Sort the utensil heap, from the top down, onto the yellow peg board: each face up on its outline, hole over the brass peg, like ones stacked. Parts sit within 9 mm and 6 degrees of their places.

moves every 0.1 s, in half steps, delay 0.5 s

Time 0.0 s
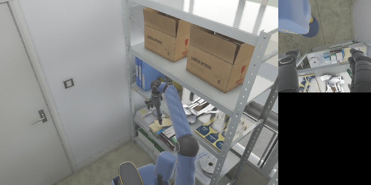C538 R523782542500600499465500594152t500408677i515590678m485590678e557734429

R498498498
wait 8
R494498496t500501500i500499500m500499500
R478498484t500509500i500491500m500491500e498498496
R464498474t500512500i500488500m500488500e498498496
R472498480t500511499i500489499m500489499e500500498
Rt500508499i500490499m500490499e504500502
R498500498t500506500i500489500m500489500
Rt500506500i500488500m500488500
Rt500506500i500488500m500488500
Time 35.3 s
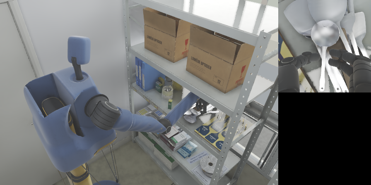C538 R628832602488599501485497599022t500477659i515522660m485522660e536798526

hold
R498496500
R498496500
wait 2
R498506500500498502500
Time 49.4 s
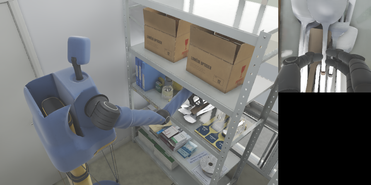C538 R620833621493598482434509575005t500484660i515511662m485512661e534788540

R496492500
R496486500m500492496
R496480500502500498500
R496476500504500496500
R496470500504500494500e508496496
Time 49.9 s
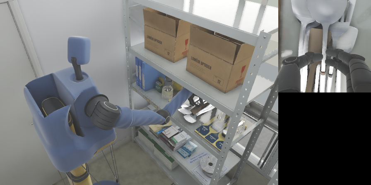C538 R621834621493598482434509575005t500484659i515512661m485512660e534788540

R496470500504500494500e508494494
R498480498
hold
R498496500
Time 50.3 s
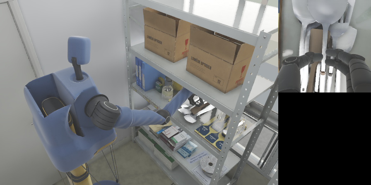C538 R620832621494598483434509575005t500484659i515511661m485512660e534788540

hold
R498494498
R506492484502500498500
R516490466502500496500
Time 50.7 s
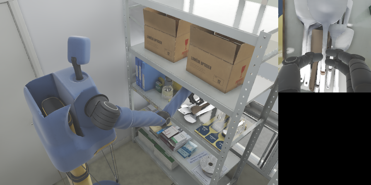C538 R620827621497599485434509575005t500484659i515511661m485512660e535790538

R530488444502502496500
R540486430502502494500
R548484422502502494500
R548484420502502494500
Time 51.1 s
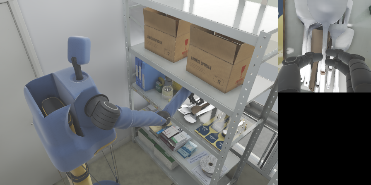C538 R621827621497599485435509575005t500484659i515511661m485512660e535790538

R548484418502502496500
R548484418502502496500
R548484420500504496500
R548486418
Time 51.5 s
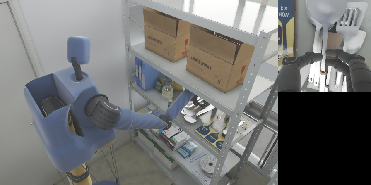C538 R629825608501599487436510576005t500484659i515511661m485512660e539794527

R550488416498504498500e532486458
R550488416496504498500e534484458
R550486418e532480466
R550486418496502500500e532478470
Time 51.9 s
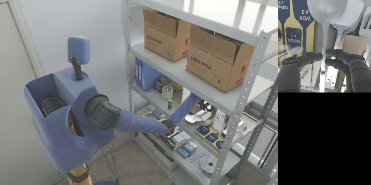C538 R641822590504599490437510577005t500484659i515511661m485512660e543797517

R550486420496504502500e534472472
R548488420494504504500e536466474
R550488418492502506500e540454476
R550492418492502508500
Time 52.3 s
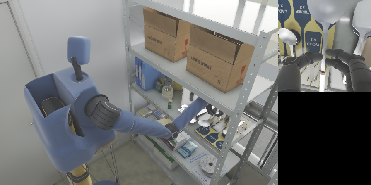C538 R651821574504599488439512579005t500484659i515511661m485512660e547796509

R550492422490502512500
R546494426490500512500
R536492442492500510500
R522494458494500506500
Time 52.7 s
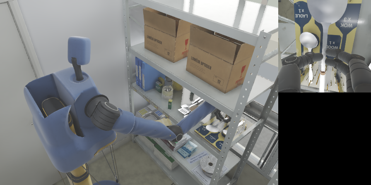C538 R665819553501599484441513579005t500484659i515511661m485512660e556789501

R508492480496500502500
R498494494
hold
hold
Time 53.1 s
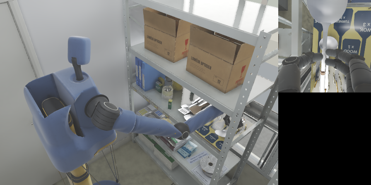C538 R675819538493597478440513579005t500484659i515511661m485512660e563779498

hold
hold
hold
R496496502
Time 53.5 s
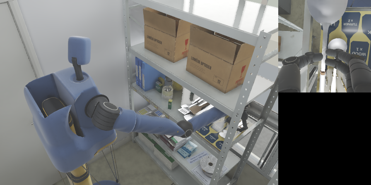C538 R679818533489596475440513579005t500484659i515511661m485512660e566774497

hold
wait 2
R496500500
R496506500
R496508500
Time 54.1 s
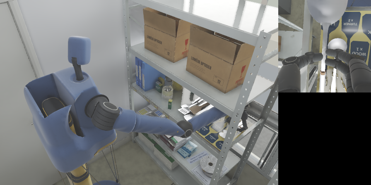C538 R679819533489596475440514579005t500484659i515511661m485512660e566774497

R496506500
R494504500498500498500
R494506500496500496500
R496506500492498494500
R496504500488498490500
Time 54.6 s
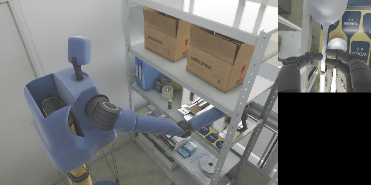C538 R679820533489596475440514579005t500484659i515511661m485512660e566775497

R494504502486498488500
R492506502488498488500
R494508502490498488500
R494514500494498488500
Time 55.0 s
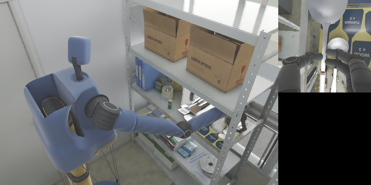C538 R678823533491596473440517578005t500484659i515511661m485512660e565776497

R494514500498500488500
R492516498500500490500
R494516500502500490500
R494514500502500490500
